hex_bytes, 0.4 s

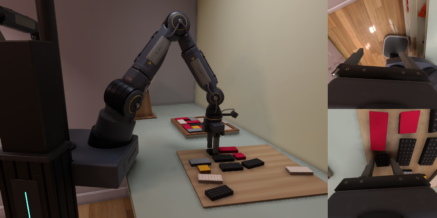R 203 403 910, 0 100 0, 21 0 -98, 48. L -589 123 1153, 0 100 0, 99 0 -14, 110. Base. Camera 436, 0 25 97, 100 1 0

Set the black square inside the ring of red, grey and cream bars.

7F87FC81E80C7FF7FFB6B800800800800800800000800800800
